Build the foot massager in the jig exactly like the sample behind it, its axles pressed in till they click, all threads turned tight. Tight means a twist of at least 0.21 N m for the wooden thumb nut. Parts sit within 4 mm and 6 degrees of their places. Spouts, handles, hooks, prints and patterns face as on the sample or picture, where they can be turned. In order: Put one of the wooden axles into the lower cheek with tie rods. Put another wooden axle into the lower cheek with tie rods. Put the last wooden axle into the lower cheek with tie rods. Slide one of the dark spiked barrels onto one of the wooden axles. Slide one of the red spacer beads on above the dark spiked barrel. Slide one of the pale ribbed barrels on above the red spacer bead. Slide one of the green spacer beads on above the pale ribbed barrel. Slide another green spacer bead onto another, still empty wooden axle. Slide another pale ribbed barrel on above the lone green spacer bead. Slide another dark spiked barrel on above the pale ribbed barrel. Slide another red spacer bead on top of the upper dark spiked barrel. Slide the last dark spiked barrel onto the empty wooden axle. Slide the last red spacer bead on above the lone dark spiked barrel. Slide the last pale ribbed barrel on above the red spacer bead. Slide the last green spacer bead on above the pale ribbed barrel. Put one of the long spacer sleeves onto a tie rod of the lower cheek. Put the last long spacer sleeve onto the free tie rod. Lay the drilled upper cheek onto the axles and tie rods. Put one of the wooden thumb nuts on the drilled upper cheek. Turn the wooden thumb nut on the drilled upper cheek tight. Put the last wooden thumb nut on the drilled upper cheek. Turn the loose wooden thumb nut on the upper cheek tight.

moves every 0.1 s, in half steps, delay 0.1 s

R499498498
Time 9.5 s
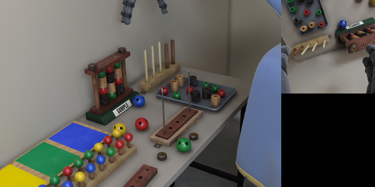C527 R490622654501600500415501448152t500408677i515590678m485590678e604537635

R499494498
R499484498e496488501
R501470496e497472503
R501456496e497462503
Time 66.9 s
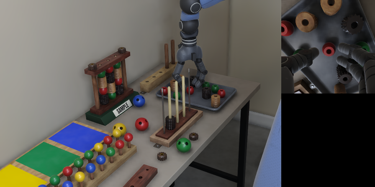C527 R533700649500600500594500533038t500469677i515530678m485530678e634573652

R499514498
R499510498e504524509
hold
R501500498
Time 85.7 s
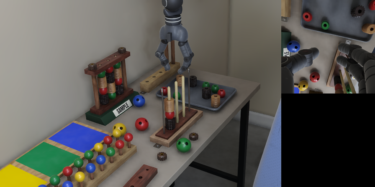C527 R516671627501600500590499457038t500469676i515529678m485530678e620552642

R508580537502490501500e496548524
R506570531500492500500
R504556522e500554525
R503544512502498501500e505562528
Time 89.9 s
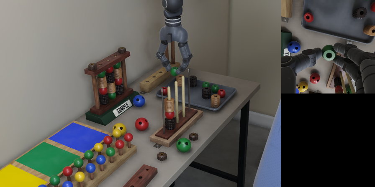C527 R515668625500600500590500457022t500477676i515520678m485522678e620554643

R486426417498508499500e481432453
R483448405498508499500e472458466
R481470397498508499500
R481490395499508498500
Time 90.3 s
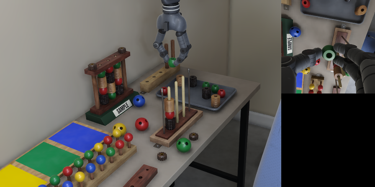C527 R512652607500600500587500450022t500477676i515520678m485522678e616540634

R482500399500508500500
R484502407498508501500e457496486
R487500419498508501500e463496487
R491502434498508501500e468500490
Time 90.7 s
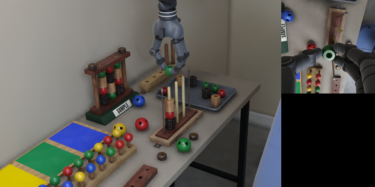C527 R508652586500600501583500445022t500477676i515520678m485522678e605537629

R493504448
R495504464498502501500
R496506478
R497502488
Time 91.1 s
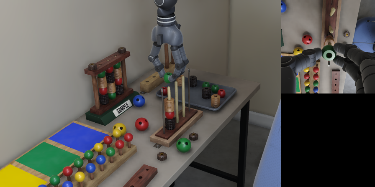C527 R506652575500600501581500442022t500477676i515520678m485522678e599537626

R498498494
hold
hold
R501506498
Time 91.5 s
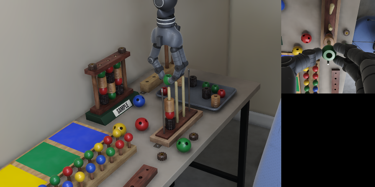C527 R506653574500600500581500442022t500477676i515520678m485522678e598537627

R501516498
R499522498
R499524498
R501530496
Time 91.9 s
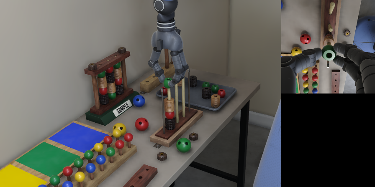C527 R506657574500600500581500442022t500477676i515520678m485522678e597539628

R501534496
R499536498e486520510
R499534498e488518509
R501528498e492518508
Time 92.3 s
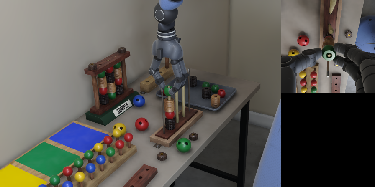C527 R506665574500600500581500442022t500477676i515520677m485522678e594543629

R501518498
hold
R499500496
hold
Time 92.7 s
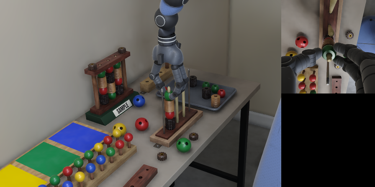C527 R506669574500600500581500442022t500477676i515520677m485522678e593545630

R499498498
hold
hold
Rt500505499i500498500m500496499
R499496496t500499500i500499500m500499500
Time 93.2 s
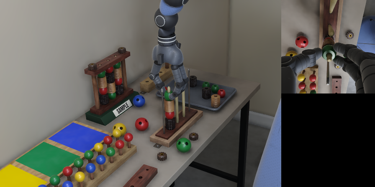C527 R506669574500600500581500442022t500477676i515520677m485522678e593545630

Rt500499500i500501500m500502500
Rt500497500i500503500m500503500
R501496498t500497500i500504500m500504500
R501494498t500496500i500504500m500504500
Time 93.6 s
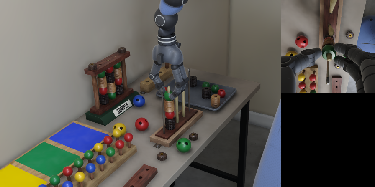C527 R506668574500600500581500442026t500474677i515522678m485524678e593545630

R499484498t500498500i500504500
R499470498t500499500i500503500
R505450503
R514436513t500499500i500502500
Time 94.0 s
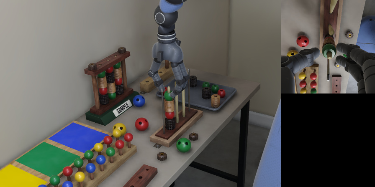C527 R506665574500600500581500442033t500471677i515526678m485528678e594544630

R531440539500492500500i500501500e563476504
R548456564500484500500e584484513
R557472576499480498500e590498520
R561480581501480498500e589506522
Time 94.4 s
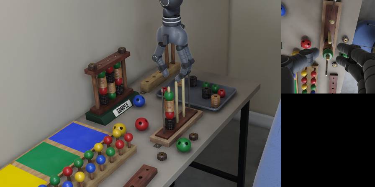C527 R512654582500600500584500446035t500470677i515528678m485528678e608538631

R561486583502482499500e589512522
R561496583502486499500e587518523
R561510581502486499500e578526523
R558524578502484499500e571532525
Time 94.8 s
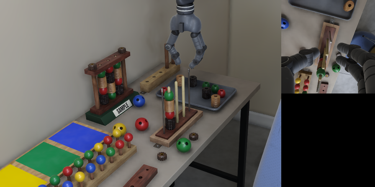C527 R526651601500600499591500458035t500470677i515528678m485528678e628541635

R555540575502482499500e560538525
R552552573502482499500e557546526
R549558568502482499500e550548524
R548562566502482499500e547548523
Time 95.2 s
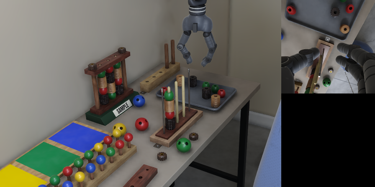C527 R538660618500600499596500471035t500470677i515528678m485528678e643549641

R548562566502482499500
R550560565502482499500
R550560563504480499500
R545556561504482499500e543542514
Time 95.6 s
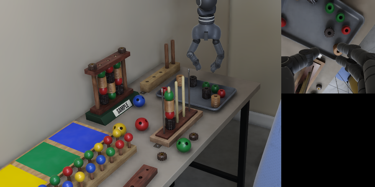C527 R547672631500600499598500482035t500470677i515528678m485528678e654559646

R537550552502486499500e536534509
R532546543502488499500e530536511
R522542529502492499500e519528509
R515538519502496501500
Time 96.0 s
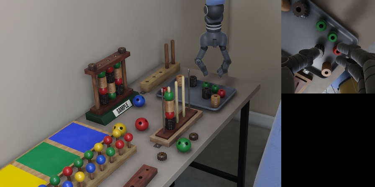C527 R558686645501600499600499496035t500470677i515528678m485528678e661567648

R506526507
R504518501
R501508498
hold
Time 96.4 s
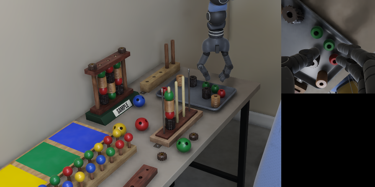C527 R560693648500600500600500498035t500470677i515528678m485528678e663571649

R499496498500500500500
hold
R499498498
R499510498500504500500
R499522498500508500500
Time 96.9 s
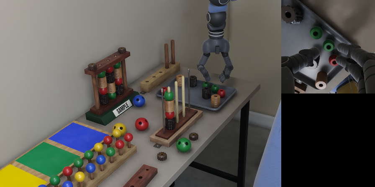C527 R560694648500600500600500498035t500470677i515528678m485528678e663571649

R499530498500510500500e497534513
R499532498500512500500e502546516
R501530498e501540512
R501524498
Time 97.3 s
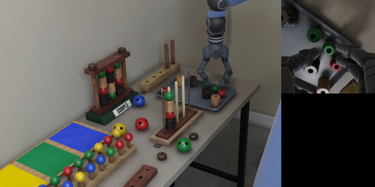C527 R560700649500600499600500491035t500470677i515528678m485528678e662577652

R499514496
R499508498
hold
R499500498
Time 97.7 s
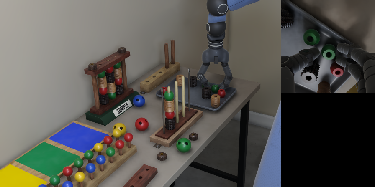C527 R560704649500600500600500490035t500470677i515528678m485528678e661580653

hold
hold
Rt500505500i500496500m500495500
Ri500495500m500494500
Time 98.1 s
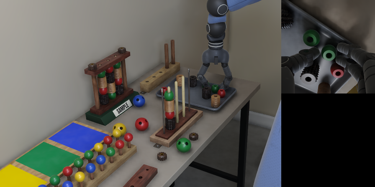C527 R560705649500600500600500490035t500471677i515528678m485528678e661580653

Rt500505500m500494500
Rt500505500i500495500m500494500
Rt500501500i500495500m500499500
Rt500504498i500498499m500497498
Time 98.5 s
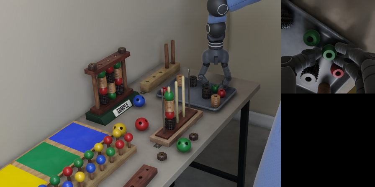C527 R560705649500600500600500490025t500475677i515523678m485522679e661580653

Rt500507497i500496498m500494497
Rt500509497i500495498m500493498
R499494498
R499482498t500509497i500494498
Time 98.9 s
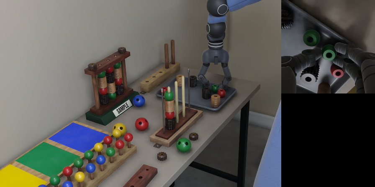C527 R560705649500600500600500490023t500476676i515522678m485521678e661580653

R499466496
R498444492
R495426487502502499500m500493498
R482418472502506499500t500509497i500493498e493460487
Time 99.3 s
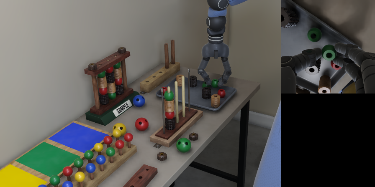C527 R559696648500600500599500490023t500477676i515522678m485521678e663578652

R469414454499512498500e476452488
R460418440499516498500e462454489
R454424434499518498500e458456490
R453428430500518500500e453456487
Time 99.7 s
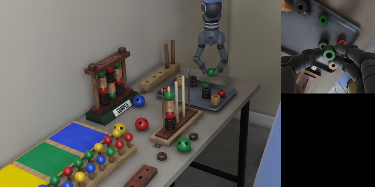C527 R552679638500600501598500480023t500477676i515522678m485521678e658568649

R453430430498518501500e452438475
R453428430498516501500e452424465
R453428430498516501500e452434467
R450430428498518501500e452450475
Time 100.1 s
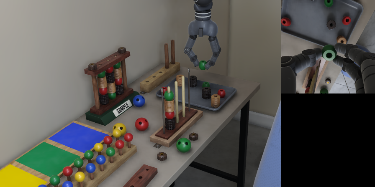C527 R542664623500600501595500468023t500477676i515522678m485521678e647553643

R450434428498518501500e448460476
R447444425500518500500e442464478
R444458420500516500500e437452465
R440476414498516501500e433446458
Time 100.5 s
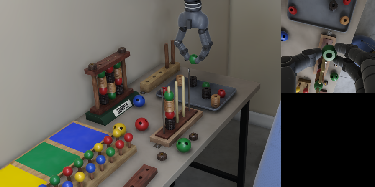C527 R530651608500600501589500455023t500477676i515522678m485521678e635542637

R443492416498514501500e429466467
R450504426498514501500e434490484
R457510439498512501500e442502492
R466512451498510501500e451506496
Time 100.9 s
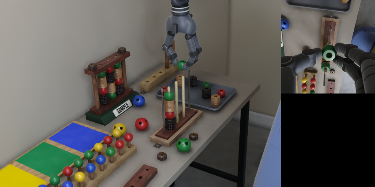C527 R518650591501600501584500445023t500477676i515522678m485521678e619533629

R475512459498508501500e463508499
R482510472
R489510482
R496504491
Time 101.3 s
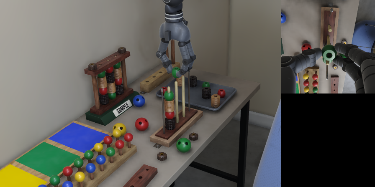C527 R513653584501600500581499442023t500477676i515522678m485521678e609534627

R499500496501500502500
hold
hold
R501506498
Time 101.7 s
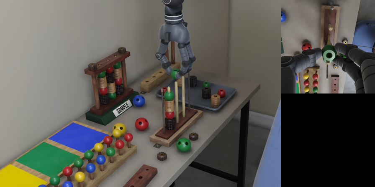C527 R513654583500600500581500441023t500477676i515522678m485521678e609534627

R501516498
R501524498
R499528498
R499538498
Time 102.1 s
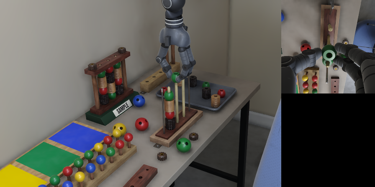C527 R513658583500600500581500442023t500477676i515522678m485521678e608536629

R501550498e483526515
R501566498e475534517
R499576496e471544522
R499578498e471548522
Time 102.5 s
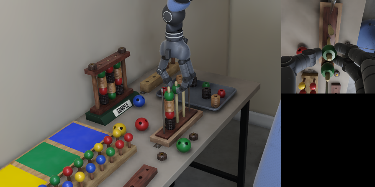C527 R513671583500600500581500442023t500477676i515522678m485521678e603541631

R501574498e472546520
R501560498e478540518
R501546498e483534515
R499532498e488524509
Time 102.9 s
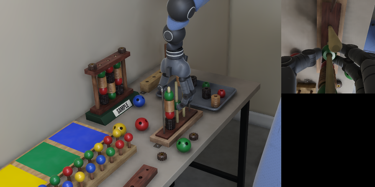C527 R513686584500600500581500442023t500477676i515522678m485521678e597550635

R499522498
R499508498
hold
hold
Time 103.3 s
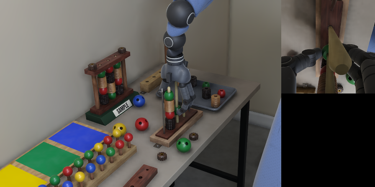C527 R513690584500600500581500442023t500477676i515522678m485521678e594554636

Rt500505499i500497499m500496499
R499496498t500501500i500499500m500499500
Rt500499500i500502500m500502500
Rt500497500i500503500m500503500
R501496498t500496500i500504500m500504500
R501492498t500493500i500507500m500508500
R499482496i500505500
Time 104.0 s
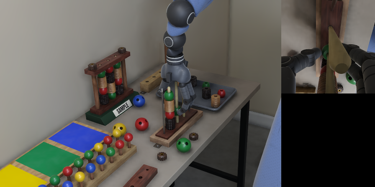C527 R513690584500600500581500442029t500473677i515525678m485524679e595553636

R499468496
R501446496
R501424498i500501500e529462486
R501404498e538450478
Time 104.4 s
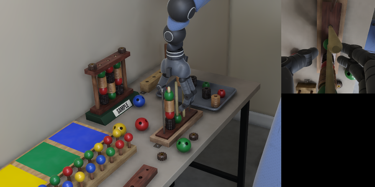C527 R513683583500600500581500442040t500468677i515530678m485531679e598550635

R501394498e541448477
R512394507e555452481
R528404521e567460489
R552430540e585480502
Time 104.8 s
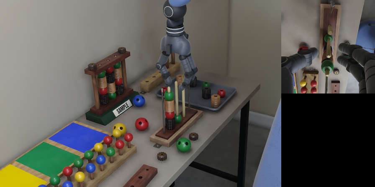C527 R514664584500600500581501442041t500468677i515531678m485531679e608538630

R571458558e599500515
R582480567e605514522
R582494567e599520522
R573526557e579534527
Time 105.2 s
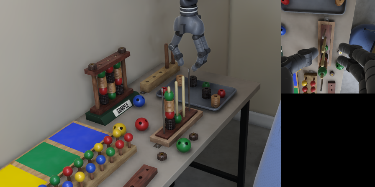C527 R528651596499600500581500442041t500468677i515531678m485531679e629536632

R560560548e554548531
R550584543e538556535
R545590538e532558535
R544588534e530560534
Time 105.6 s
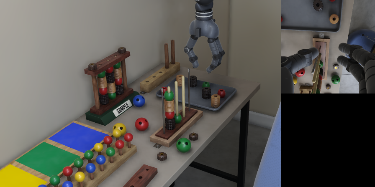C527 R542662608500600500581500442041t500468677i515531678m485531679e643545639

R544586532e531560531
R538578527e527556526
R531566523e522550521
R521556515e513540517
